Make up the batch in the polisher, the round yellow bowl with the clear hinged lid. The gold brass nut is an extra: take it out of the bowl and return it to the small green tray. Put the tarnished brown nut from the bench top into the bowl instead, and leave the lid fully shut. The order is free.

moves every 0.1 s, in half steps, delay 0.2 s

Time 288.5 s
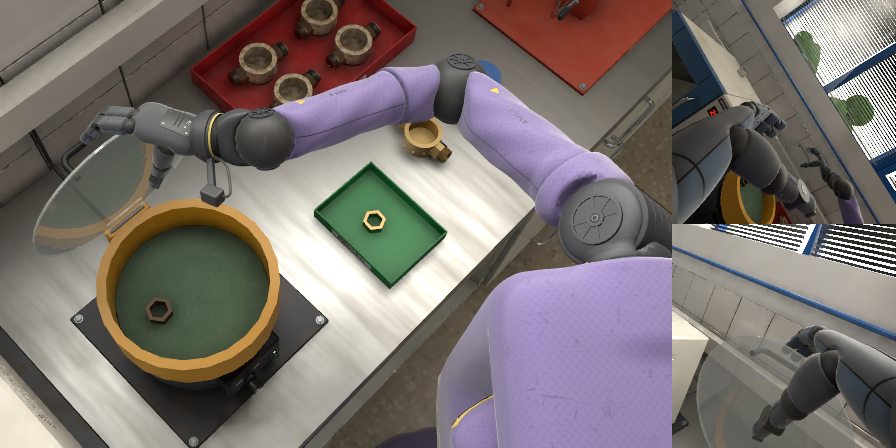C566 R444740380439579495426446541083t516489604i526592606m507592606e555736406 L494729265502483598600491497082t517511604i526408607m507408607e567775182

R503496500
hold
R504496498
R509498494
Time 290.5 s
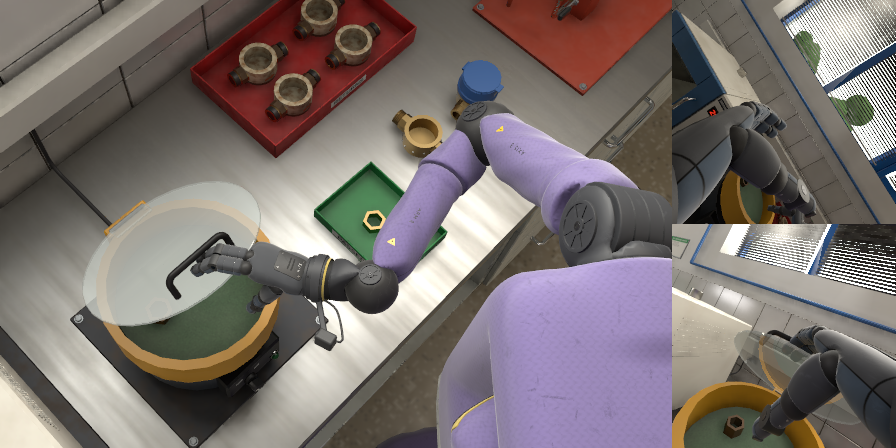C566 R480777345428569500435433536083t516489604i526592606m507592606e572759399 L494729265502483598600491497082t517511604i526408607m507408607e566775182

R523582477508500513500e514536466
R517566483506500512500
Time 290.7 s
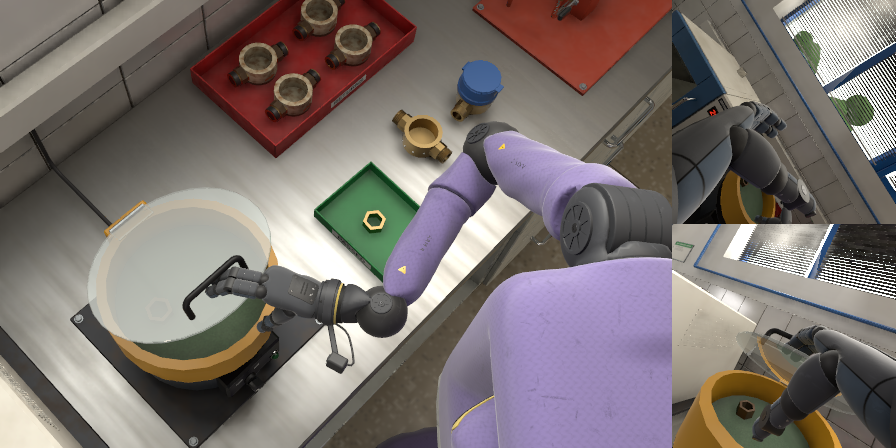C566 R483788342425566502439429534083t516489604i526592606m507592606e574765395 L494729265502483598600491497082t517511604i526408607m507408607e566775182

R511550488506498509500
R507534493504498505500
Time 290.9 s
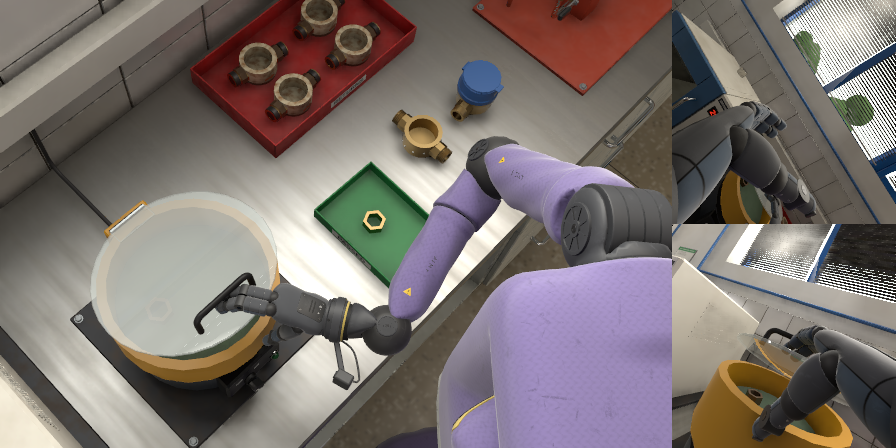C566 R484795340422562504442425532083t516489604i526592606m507592606e576768391 L494729265502483598600491497082t517511604i526408607m507408607e566775182

R505520496502500504500
R503512500
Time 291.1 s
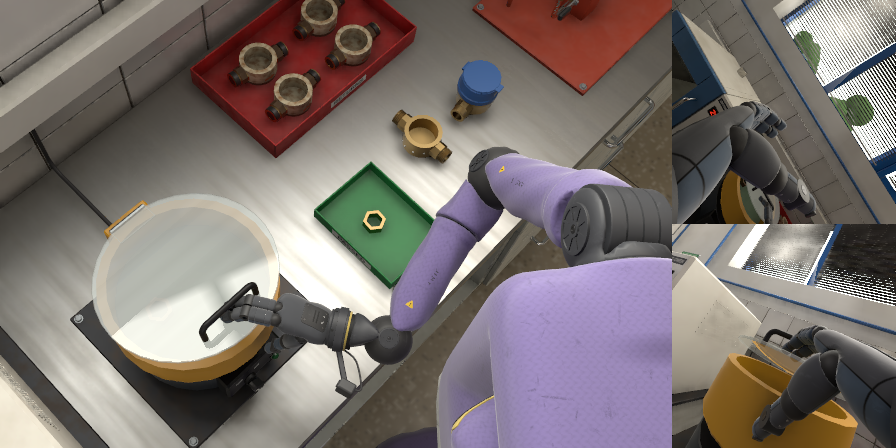C566 R485800339420560504444423530083t516489604i526592606m507592606e577770389 L494729265502483598600491497082t517511604i526408607m507408607e566775182

R503508500
R503506500500500503500
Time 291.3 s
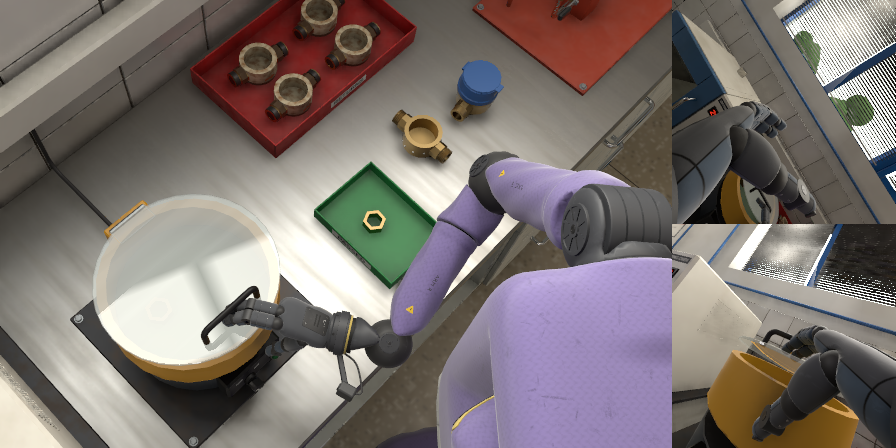C566 R485802339420559505445422530083t516489604i526592606m507592606e577771388 L494729265502483598600491497082t517511604i526408607m507408607e566775182

R503506500
R503506500
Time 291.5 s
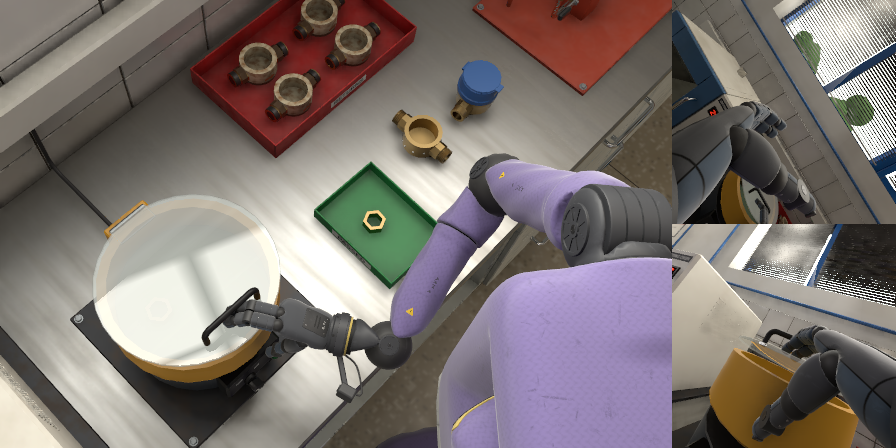C566 R485803339419559505445422530083t516489604i526592606m507592606e577771388 L494729265502482598600491497082t517511604i526408607m507408607e566775182

R502506501502500501500m500501500
R502506501
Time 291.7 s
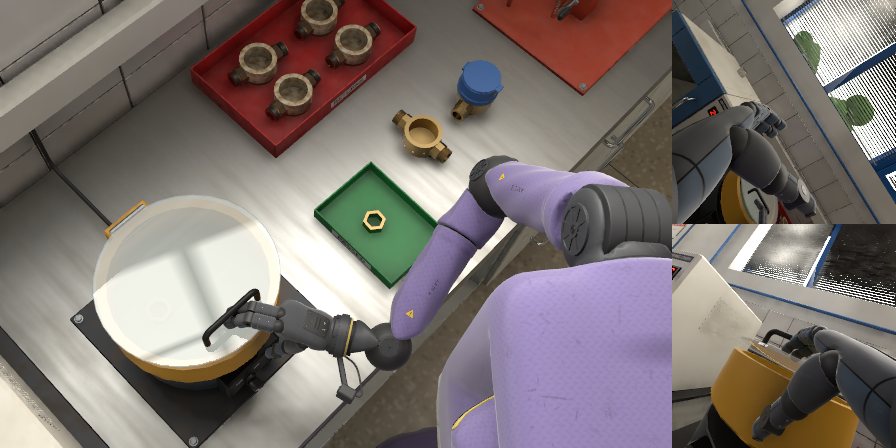C566 R485804339419558505446422530083t516489604i526592606m507592606e577771387 L494729265502483598600491497082t517511604i526408607m507408607e566775182

R503506500
R503506500
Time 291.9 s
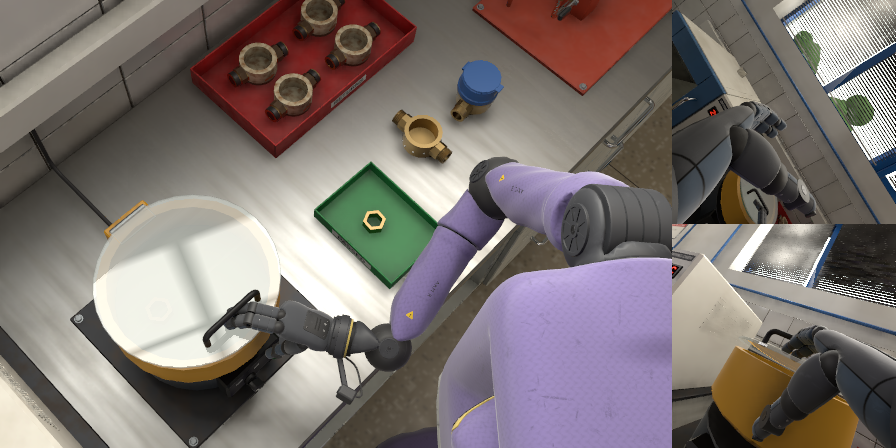C566 R485804339419558505446421529083t516489604i526592606m507592606e577772387 L494729265502482598600491497082t517511604i526408607m507408607e566775182

R503504500500500503500
R501502498
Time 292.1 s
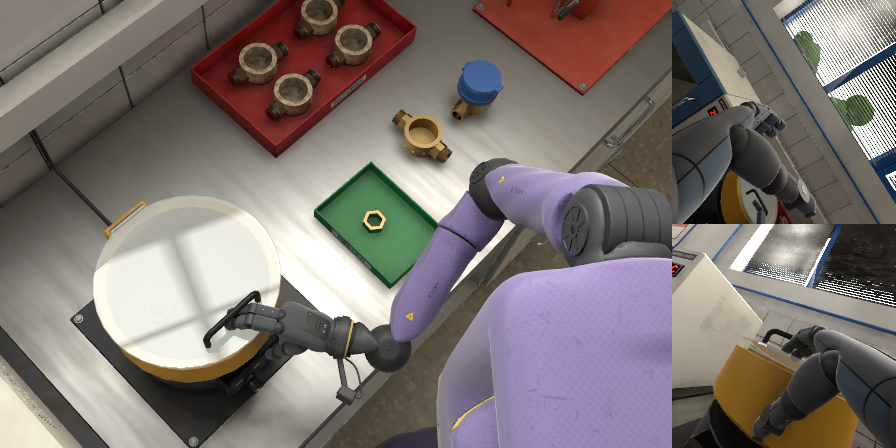C566 R485805339419558506446421529083t516489604i526592606m507592607e577772387 L494729265502482598600491497082t517511604i526408607m507408607e566775182

hold
R502498501
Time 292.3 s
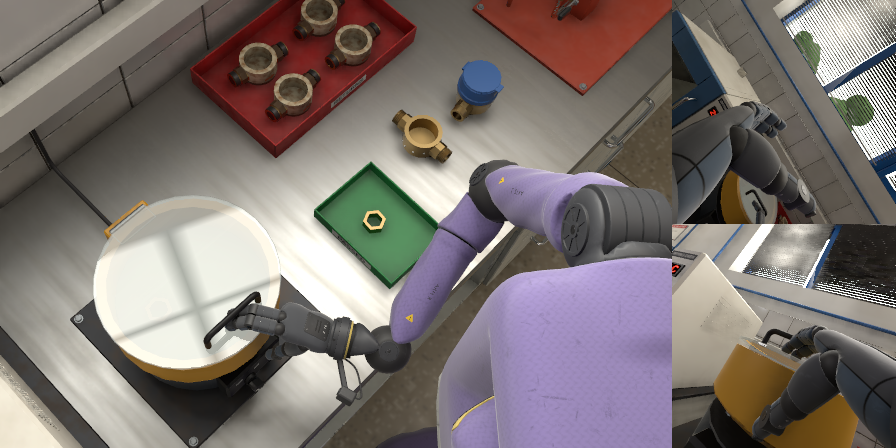C566 R485806339418557506447420529083t516489604i526592607m507592607e577772386 L494729265502483598600491497082t517511604i526408607m507408607e566775182

R502498501
hold
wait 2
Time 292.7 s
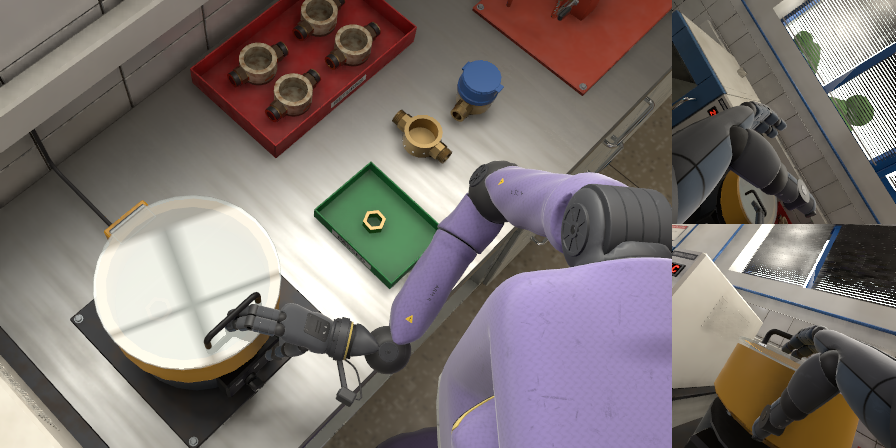C566 R485806339418557506447420529083t516489604i526592607m507592607e577772386 L494729265502482598600491497082t517511604i526408607m507408607e566775182

hold
R505496496
R511492491
R520488482
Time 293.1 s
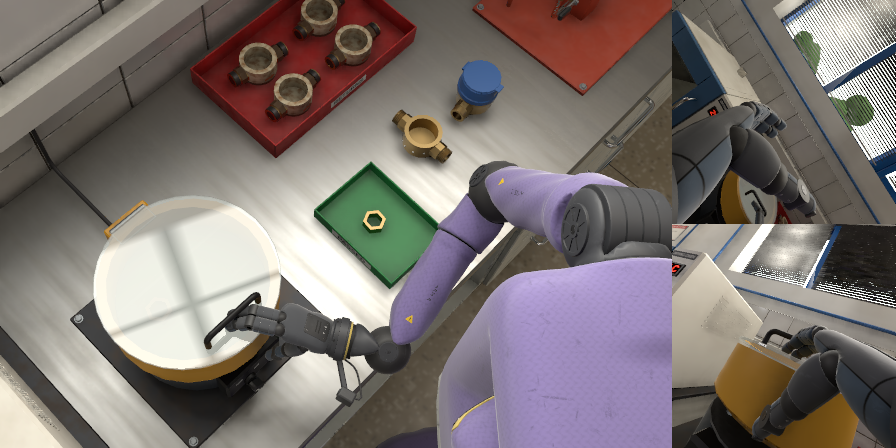C566 R485806339418557506447420529083t516489604i526592607m507592607e577772386 L494729265502482598600491497082t517511604i526408607m507408607e566775182

R528484478
R534472480
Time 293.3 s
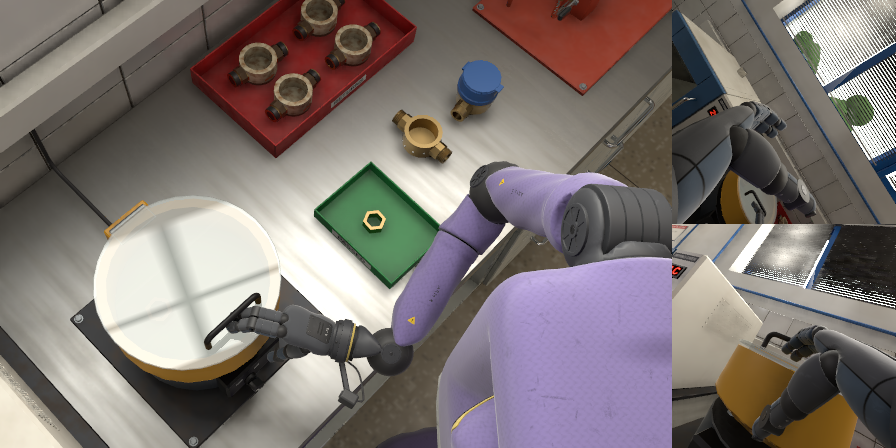C566 R487805337418557506447420529083t516489604i526592607m507592607e578773386 L494729265502483598600491497082t517511604i526408607m507408607e566775182

R536460486e511494512
R539448500e512484525
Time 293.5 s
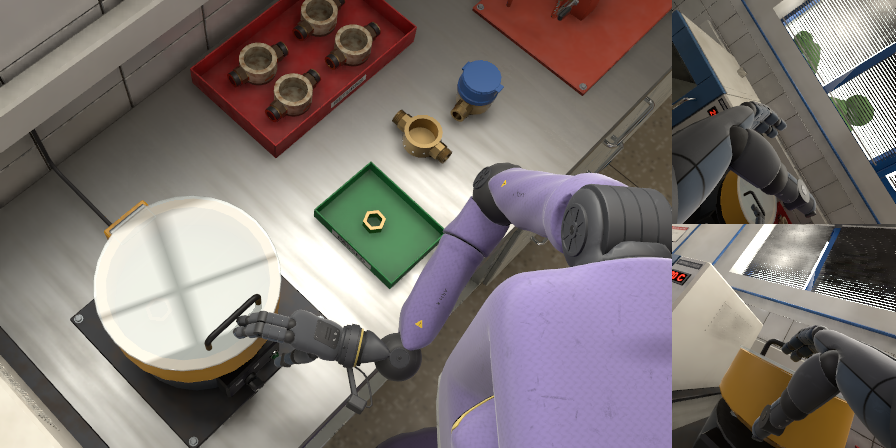C566 R491802335418557506447420529083t516489604i526592607m507592607e580773386 L494729265502482598600491497082t517511604i526408607m507408607e566775182

R539438510m500499500e516478533
R536438515500502500500m500499500e516476533
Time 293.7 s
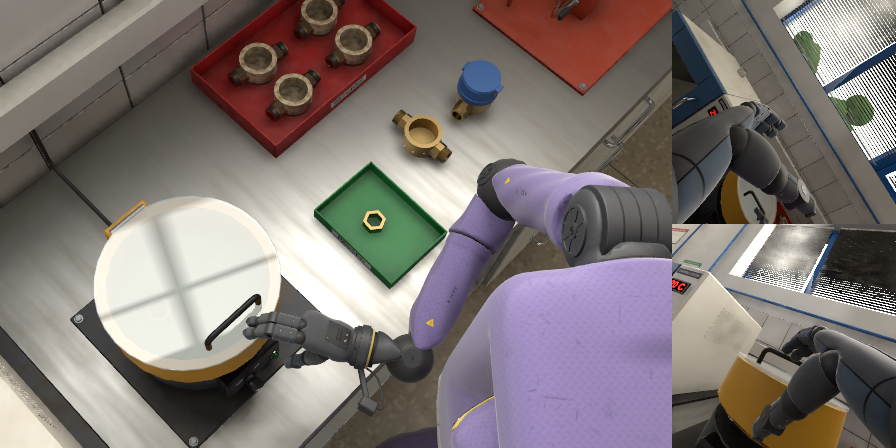C566 R495797334418557506447420529083t516489604i526592607m507592607e581771389 L494729265502482598600491496082t517511604i526408607m507408607e566775182

R530444516m500499500
R521458512m500501500
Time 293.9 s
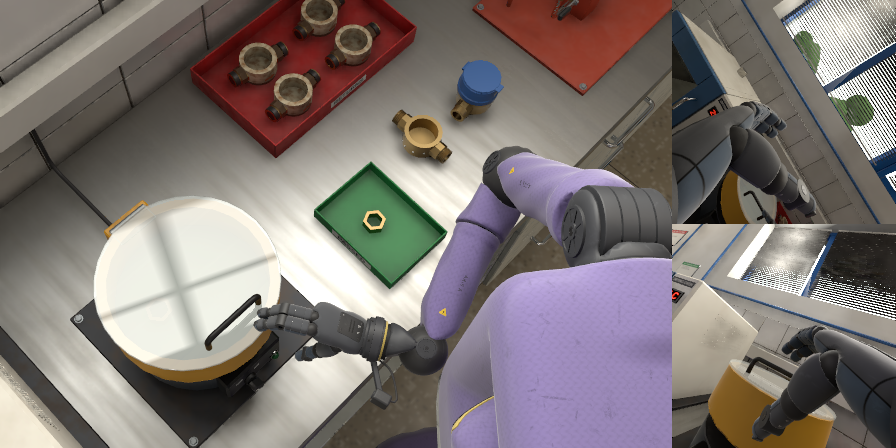C566 R499791336418557506447421529083t516489604i526592607m507592607e583769393 L494729265502483598600491497082t517511604i526408607m507408607e566775182

R514474508
R508484503
